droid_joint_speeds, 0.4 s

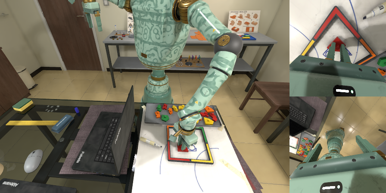R joints 121 39 -98 114 -103 110 -141, 386 -144 1207, 0 0 -100, 0 -100 0, 110. L joints 66 65 -114 71 107 -45 2, 363 528 776, 1 0 -100, -26 -97 0, 17. Torso joints 409. Base. Camera 734 708 1390, -49 -60 -63, -76 65 -3

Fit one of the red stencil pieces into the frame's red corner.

[0.00, 0.00, 0.00, 0.00, 0.00, 0.00, 0.00, 0.00, -0.01, 0.00, 0.00, -0.01, 0.01, 0.00, -0.01, 0.94, 0.000, 0.000, 0.000, 0.000]
